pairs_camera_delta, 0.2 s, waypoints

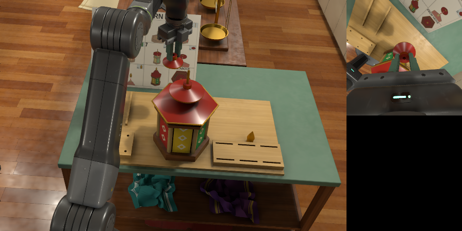R 1 -202 1291, -6 71 70, 73 -45 51, 25. Base. Camera 1039, 6 -70 -71

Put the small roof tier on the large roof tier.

position x=+5 y=-30 z=-44 rotation rx=-0.1 ry=+0.0 rz=+0.0 grip=-25 | base forward=+0 left=+0 turn_left=+0.0
